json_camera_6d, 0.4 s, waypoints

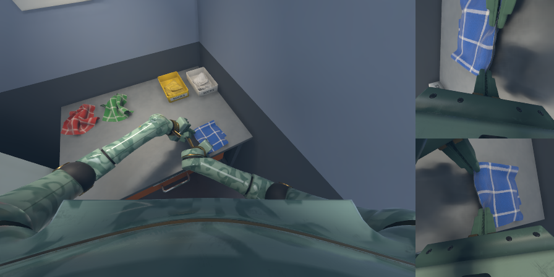R -21 42 676, 14 -15 98, 73 -65 -20, 2. L -80 -31 718, 56 11 82, -64 68 35, 2. Base. Head 0 60. Camera 1435, 0 -50 -87
{"right": {"position": [-0.021, 0.042, 0.676], "rotation": [-0.670, -0.742, -0.017, 0.729, -0.653, -0.203], "gripper": 0.002}, "left": {"position": [-0.080, -0.031, 0.718], "rotation": [0.524, 0.722, -0.452, -0.643, 0.683, 0.347], "gripper": 0.002}, "base": [0.000, 0.000, 0.000], "head": [-0.001, 1.049]}

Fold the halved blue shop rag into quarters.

{"right": {"position": [-0.026, 0.044, 0.672], "rotation": [-0.641, -0.767, -0.030, 0.763, -0.632, -0.132], "gripper": 0.038}, "left": {"position": [-0.085, -0.029, 0.715], "rotation": [0.528, 0.717, -0.455, -0.704, 0.669, 0.239], "gripper": 0.033}, "base": [0.000, 0.000, 0.000], "head": [-0.001, 1.049]}
